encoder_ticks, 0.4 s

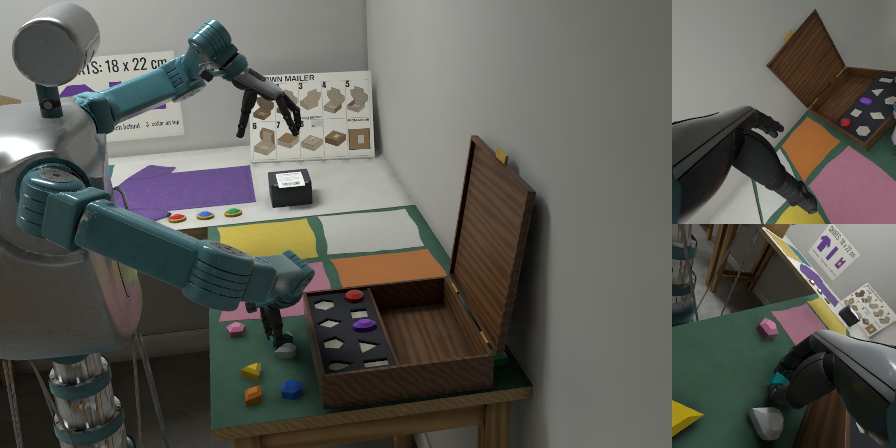R joints 76 37 -104 92 107 -40 -59, 407 -93 19, 0 0 -100, -13 99 0, 16, tips 15 30 124, 21 60 126, 4 62 125. L joints 99 37 -62 115 73 -98 58, 460 119 395, 0 0 -100, -97 24 0, 96, tips 15 12 123, 21 -106 124, 4 -106 125. Torso joints 369. Base. Camera 233 -1500 899, 20 89 -41, 97 -24 -5
2908,2466,861,3091,3266,1595,1380,16,15,30,124,21,60,126,4,62,125,3178,2470,1338,3357,2877,930,2711,96,15,12,123,21,-106,124,4,-106,125,369,0,0,2048

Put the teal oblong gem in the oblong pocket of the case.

2912,2468,862,3096,3265,1594,1384,1,16,41,121,21,53,123,4,58,124,3178,2470,1338,3357,2877,930,2711,96,15,12,123,21,-106,124,4,-106,125,369,0,0,2048
